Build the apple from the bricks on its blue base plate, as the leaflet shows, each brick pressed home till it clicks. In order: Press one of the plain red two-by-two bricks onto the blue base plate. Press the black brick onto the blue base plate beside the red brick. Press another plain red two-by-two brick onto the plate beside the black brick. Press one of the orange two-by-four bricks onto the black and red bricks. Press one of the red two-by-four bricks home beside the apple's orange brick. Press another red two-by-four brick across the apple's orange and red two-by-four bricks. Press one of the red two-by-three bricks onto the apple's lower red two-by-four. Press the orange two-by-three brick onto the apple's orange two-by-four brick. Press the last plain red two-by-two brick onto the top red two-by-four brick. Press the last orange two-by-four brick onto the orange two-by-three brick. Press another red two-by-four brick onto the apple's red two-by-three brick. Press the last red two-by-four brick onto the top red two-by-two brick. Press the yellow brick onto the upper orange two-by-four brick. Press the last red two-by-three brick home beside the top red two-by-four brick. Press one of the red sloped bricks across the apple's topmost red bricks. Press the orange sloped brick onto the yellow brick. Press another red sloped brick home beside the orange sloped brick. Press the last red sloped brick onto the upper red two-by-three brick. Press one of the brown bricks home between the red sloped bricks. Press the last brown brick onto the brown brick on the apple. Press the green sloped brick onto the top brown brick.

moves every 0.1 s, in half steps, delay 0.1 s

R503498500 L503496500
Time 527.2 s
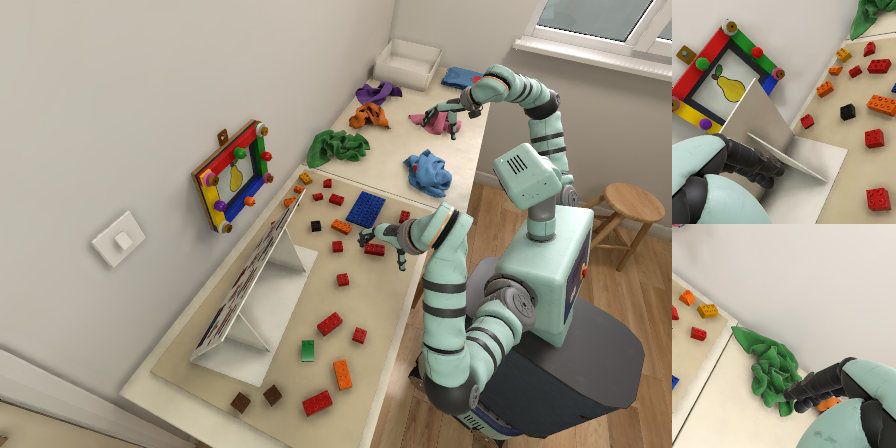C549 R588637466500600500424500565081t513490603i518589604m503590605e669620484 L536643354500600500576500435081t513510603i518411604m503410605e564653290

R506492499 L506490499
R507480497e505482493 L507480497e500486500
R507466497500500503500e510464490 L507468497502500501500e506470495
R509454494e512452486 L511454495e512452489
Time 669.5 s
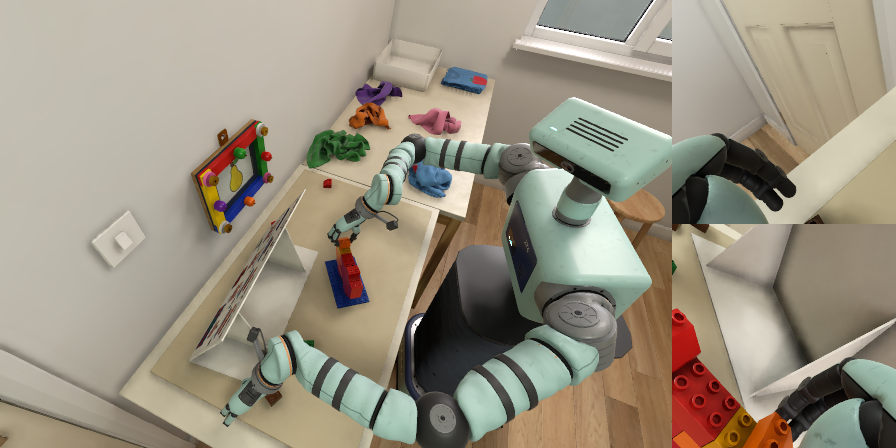C549 R519683392499600502403499474026t512520604i517559605m503559605e574653464 L460700294471594518553500585041t513488604i518434605m503434605e554647275

R503512500
R502516501
hold
hold
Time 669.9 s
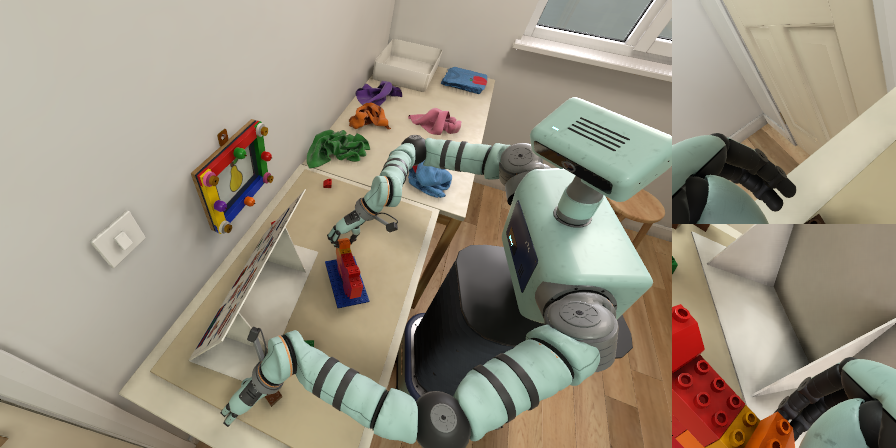C549 R519685392499600501403499474026t512520604i517559605m503559605e574654464 L461700294471594518553500585041t513488604i518434605m503434605e554647275

R502506501t501515496i500490498m501494498
R503504502t500505499i500496499m500498499
R503502502t500499500i500501500m500501500
R503500500t500499500i500501500m500501500
R504496501t500498500i500502500m500502500
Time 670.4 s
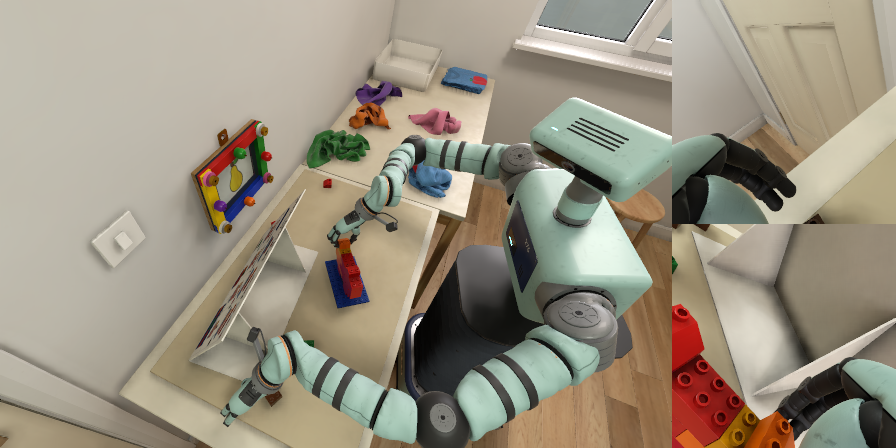C549 R519685392499600501403499474028t512519604i517560605m503560605e574654464 L460701294471594518553500585041t513488604i518434605m503434605e554647276

R503490502t500498500i500502500m500503500
R502470501t500494500i500506500m500506500
R500454503m500505500
R491456516500502503500t501496500i500504500
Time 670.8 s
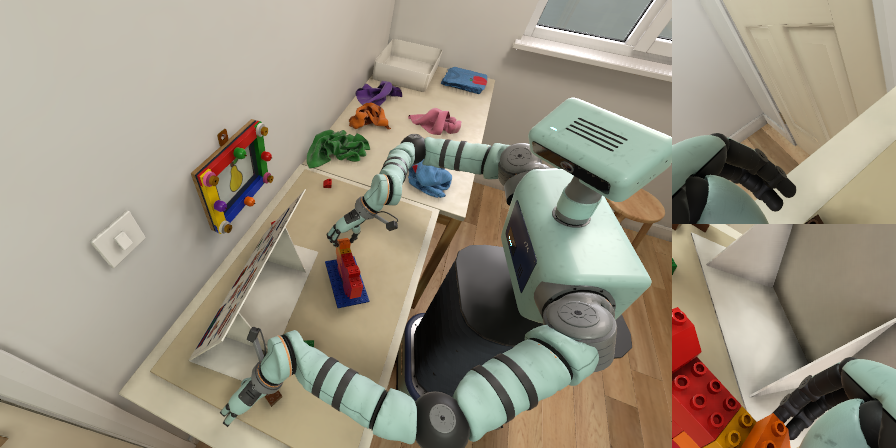C549 R519682392499600501403500474034t512516604i517563605m503563605e574653464 L460700294471594518553500585041t513488604i518434605m503434605e554647275

R480468532499506504500m501501500
R465490553498508506500
R449512569497508508500
R439526572496510509500
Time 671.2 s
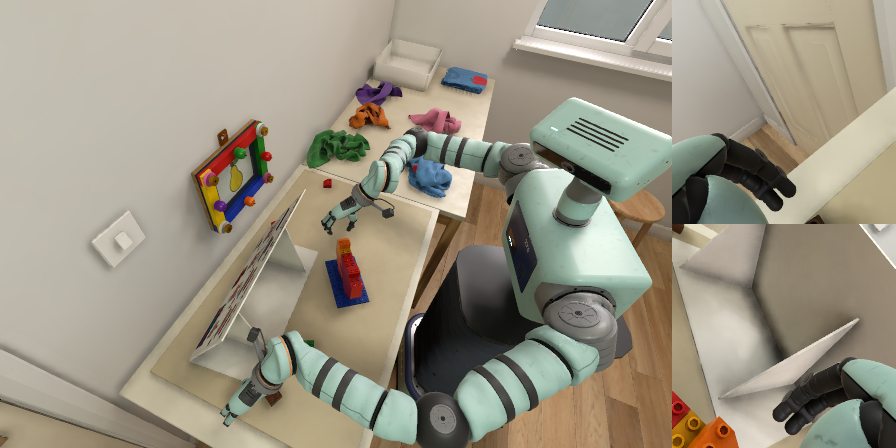C549 R514676399496600501403497477041t512513604i517566605m503567605e575649467 L460700294471594518553500585041t513488604i518434605m503434605e554647275

R436532567498510510500
R431534559498510510500
R428538554498512510500
R425540547499512512500
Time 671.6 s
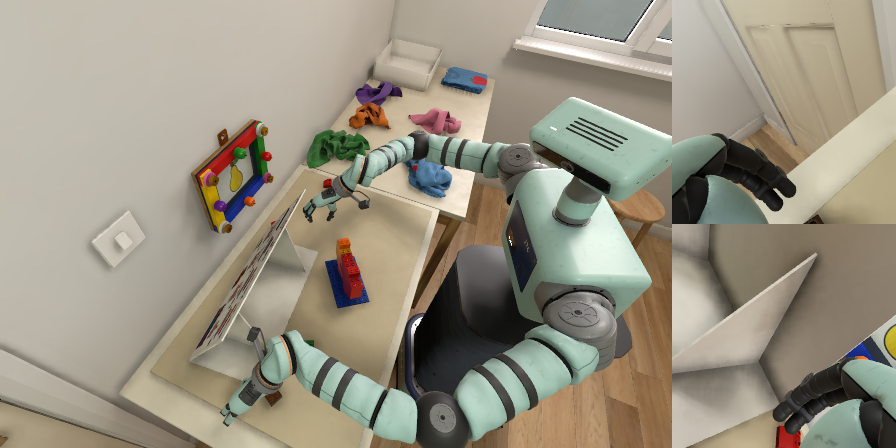C549 R499683413490600499402490485041t513512604i517566605m504567605e578655470 L460700294471594518553500585041t513488604i518434605m503434605e554647275

R422540541499510512500
R423544533500510510500
R426544526499510509500
R441534517499506509500
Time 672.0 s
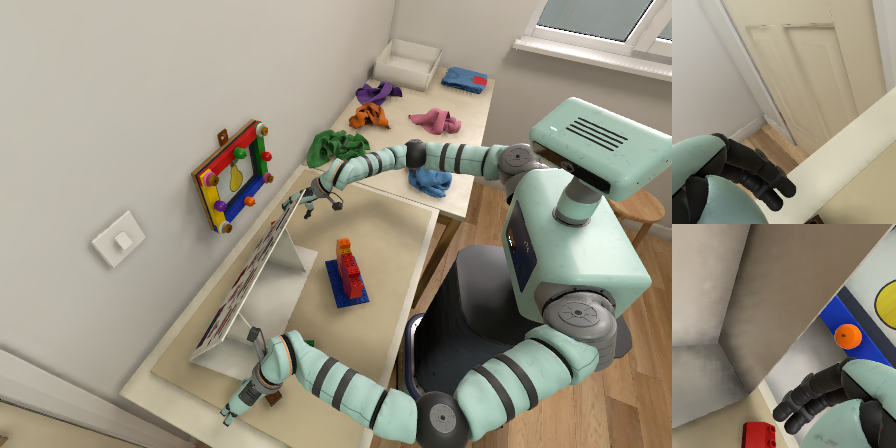C549 R483692422484599499402484492041t513512604i517566605m504567605e575659464 L460700294471594518553500585041t513488604i518434605m503434605e554647275

R460522511500504507500
R481510506
R496500499500502503500
hold
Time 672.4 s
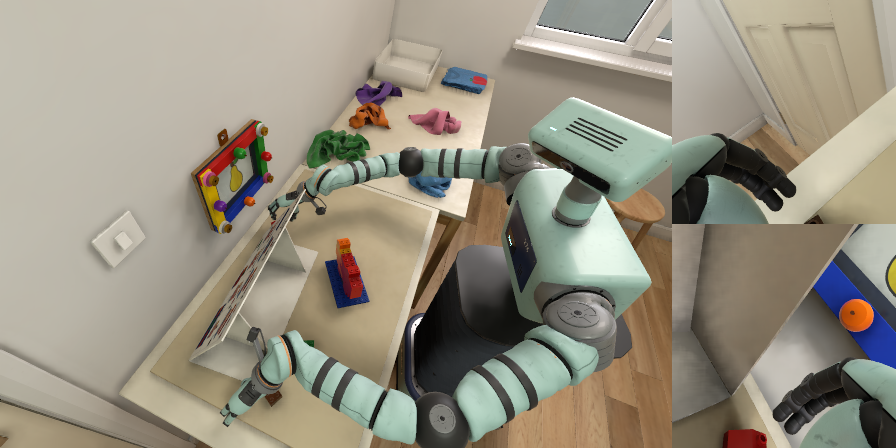C549 R471699426480598499402480496041t513512604i517566605m504567605e572660456 L460700294471594518553500585041t513488604i518434605m503434605e554647275

hold
R503514500
R503532500
R501536498
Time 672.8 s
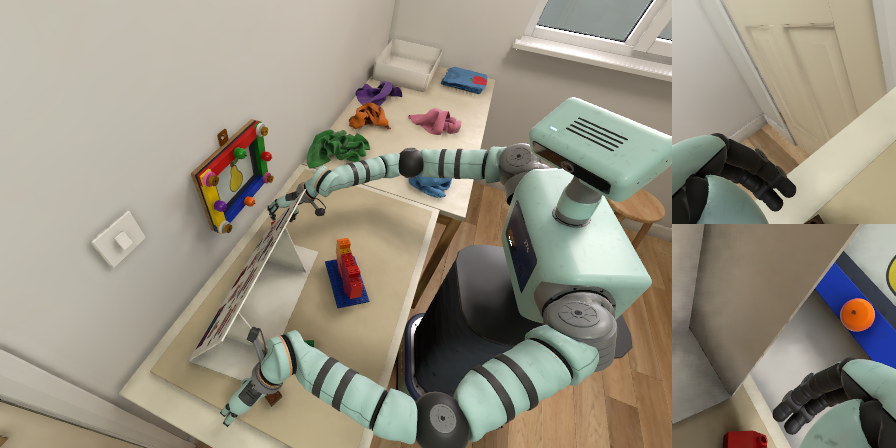C549 R471701426479598499402479497041t513512604i517566605m504567605e572661455 L460700294471594518553500585041t513488604i518434605m503434605e554647275

R506530499
R522516501
R538510502
R548506505e524512539
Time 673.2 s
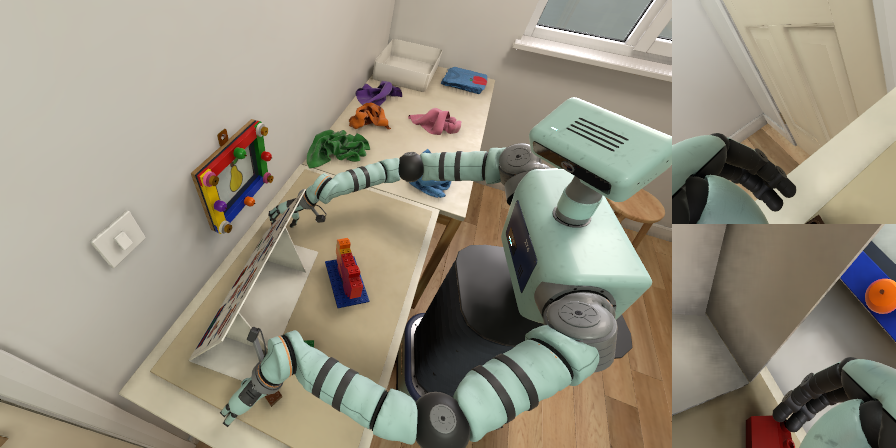C549 R471706426479598499402479497043t513512604i517566605m503569605e573664455 L460700294471594518553500585041t513488604i518434605m503434605e554647275

R557500503m500497500
R559498503
R559496503
R550496501
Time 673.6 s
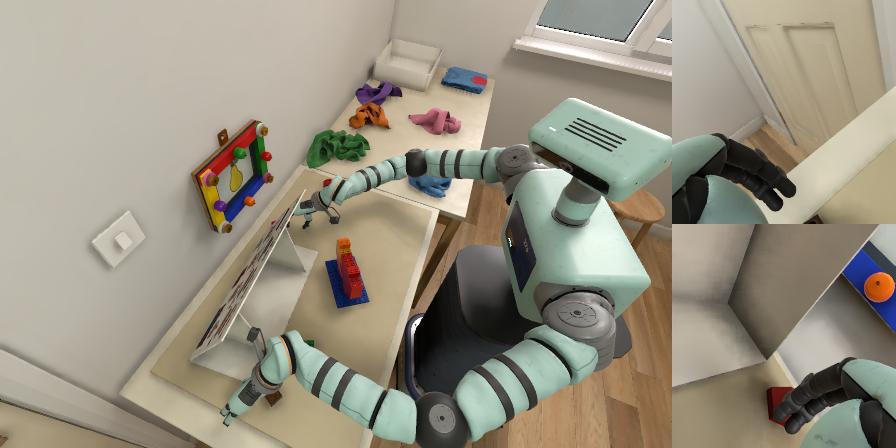C549 R483708426479598499402479497041t513512604i517566605m504566605e580667465 L460700294471594518553500585041t513488604i518434605m503434605e554647275

R539496500
R522494501
R507486500500498500500
R502474501501496498500
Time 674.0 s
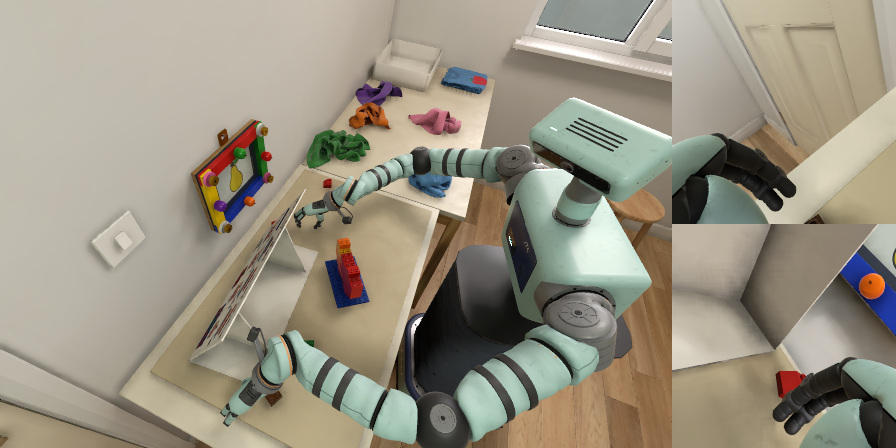C549 R491707426479598499402479497041t513512604i517566605m504566605e585669470 L460700294471594518553500585041t513488604i518434605m503434605e554647275

R499464502501492496500
R493472503500482493500
R488484504501472488500
R485488504503468485500
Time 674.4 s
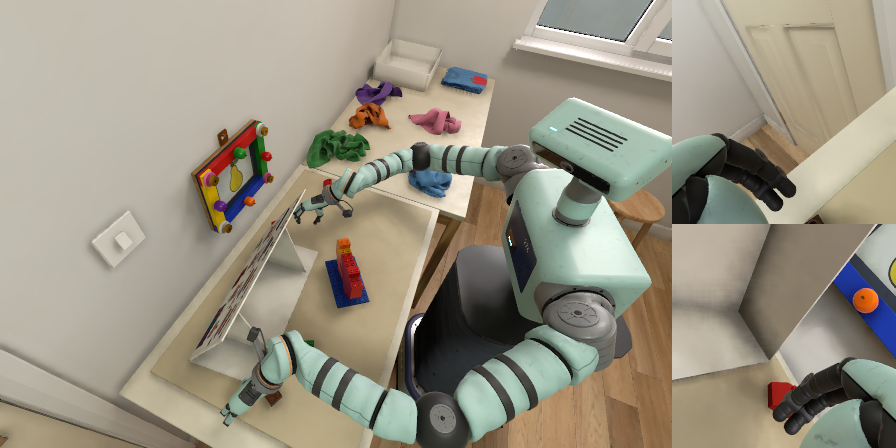C549 R490702427482598498402482489041t513512604i517566605m504566605e583665471 L460700294471594518553500585041t513488604i518434605m503434605e554647275

R483490503503466485500
R483494503502466487500
R485496504504468488500
R490496500505472489500
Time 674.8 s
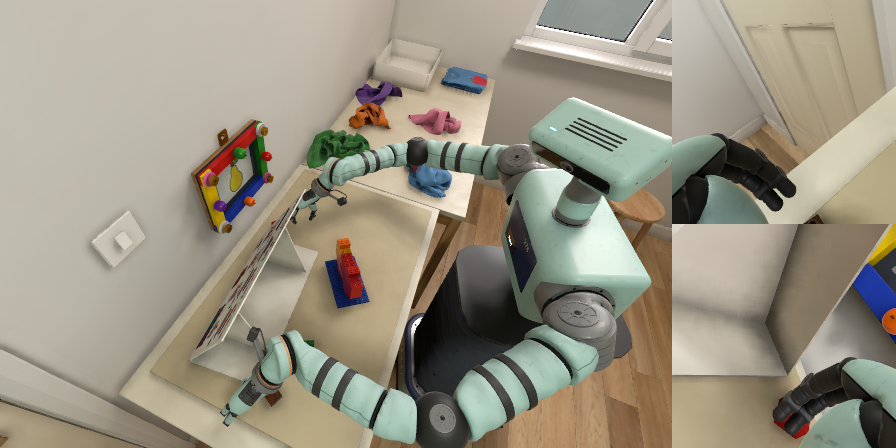C549 R486701427494600497407493465041t513512604i517566605m504566605e578659468 L460700294471594518553500585041t513488604i518434605m503434605e554647275

R494496501505480493500
R500498500502490497500
R503496500
hold
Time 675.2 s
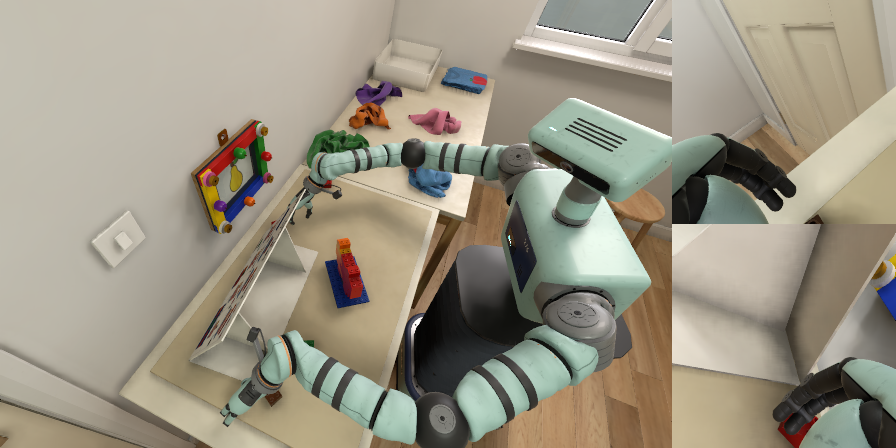C549 R485701428500600500413500450041t513512604i517566605m504566605e574657463 L460700294471594518553500585041t513488604i518434605m503434605e554647275

hold
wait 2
R502498501
R500498503
hold
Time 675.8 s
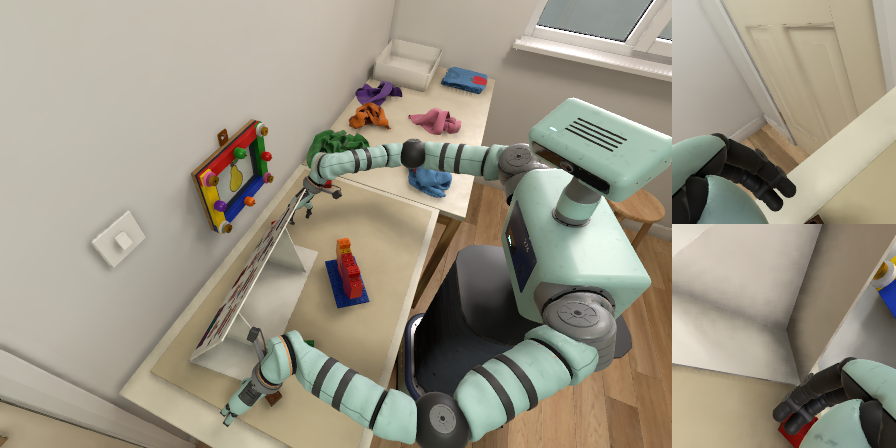C549 R484701428500600500413500450041t513512604i517566605m504566605e574657463 L460700294471594518553500585041t513488604i518434605m503434605e554647275

hold
hold
R496498499499508504500
R488498499497516508500
R484498498496522509500
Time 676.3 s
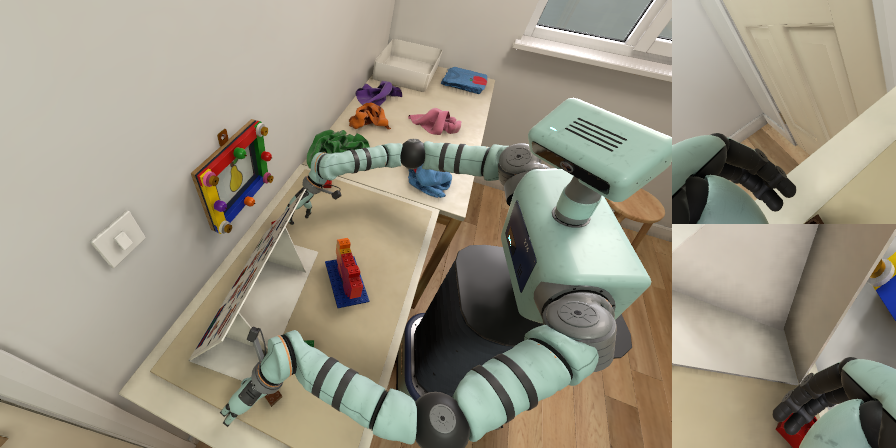C549 R483701428499600499412499453041t513512604i517566605m504566605e574657463 L460700294471594518553500585041t513488604i518434605m503434605e554647275

R480500498496526509500
R478500497496526512500
R478498497496526512500
R478500497496528512500
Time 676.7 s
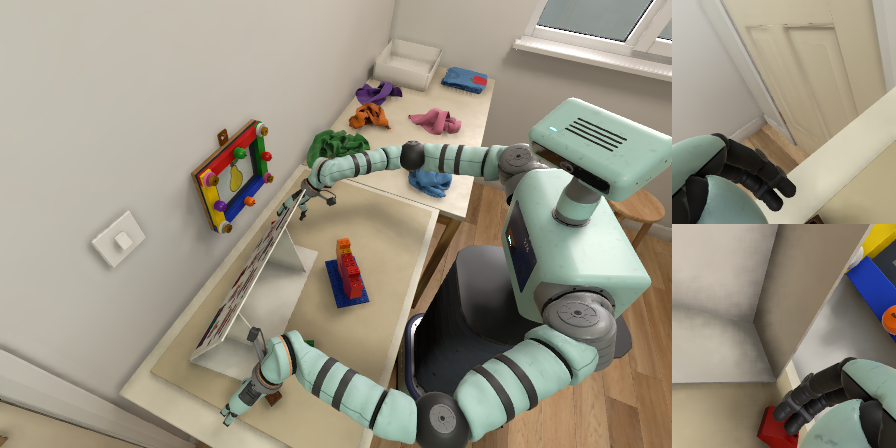C549 R478702427491600497405491470041t513512604i517566605m504566605e573658461 L460700294471594518553500585041t513488604i518434605m503434605e554647275

R478500497498528513500
R481502496499524512500
R483506496500522510500
R490514498500514507500
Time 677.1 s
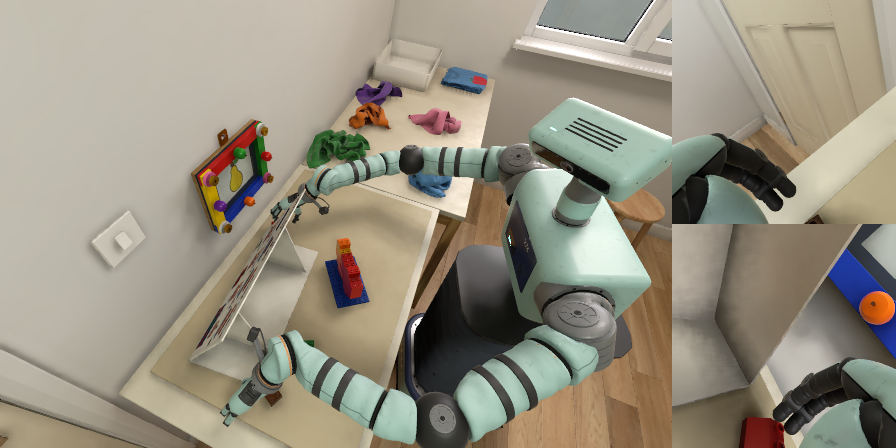C549 R473703427483599498402483488041t513512604i517566605m504566605e572660458 L460700294471594518553500585041t513488604i518434605m503434605e554647275

R496520499500506503500
R502516501
R504510501
R504510501500500500500
